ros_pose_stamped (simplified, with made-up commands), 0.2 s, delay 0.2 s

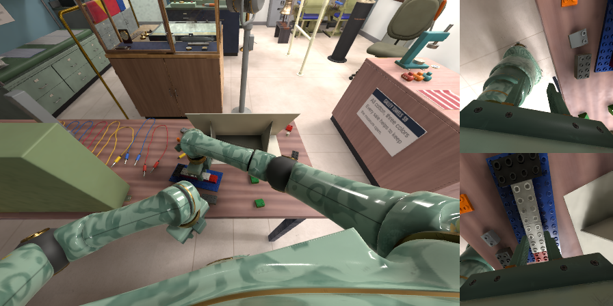R 475 23 38, 0 1 -100, 89 -45 0, 31. L 261 62 86, -1 0 -100, 69 -72 -1, 45. Base. Camera 123 -17 614, 60 -14 -79, -23 -97 0
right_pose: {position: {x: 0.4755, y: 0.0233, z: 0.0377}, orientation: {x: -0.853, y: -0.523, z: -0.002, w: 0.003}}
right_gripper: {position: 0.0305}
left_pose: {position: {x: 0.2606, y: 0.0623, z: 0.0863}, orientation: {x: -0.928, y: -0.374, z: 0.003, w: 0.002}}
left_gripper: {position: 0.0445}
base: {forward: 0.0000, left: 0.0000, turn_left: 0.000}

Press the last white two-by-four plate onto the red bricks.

right_pose: {position: {x: 0.4753, y: 0.0238, z: 0.0372}, orientation: {x: -0.853, y: -0.523, z: -0.002, w: 0.003}}
right_gripper: {position: 0.0445}
left_pose: {position: {x: 0.2608, y: 0.0623, z: 0.0863}, orientation: {x: -0.928, y: -0.374, z: 0.003, w: 0.003}}
